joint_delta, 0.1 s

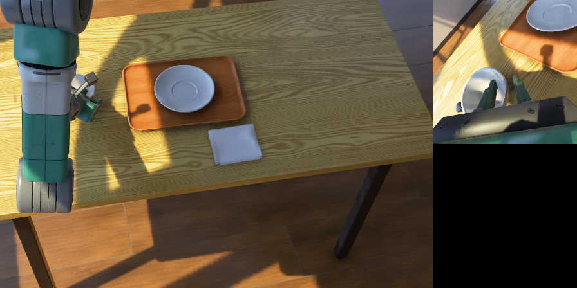R joints -71 -31 -16 97 -52 -32 -106, 22 300 51, 37 63 -69, 75 -64 -19, 35. Torso joints 372. Base. Camera 75 -807 1438, 14 55 -82, 98 -18 5

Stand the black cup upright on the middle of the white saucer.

R504499498497488506510465 B500500500
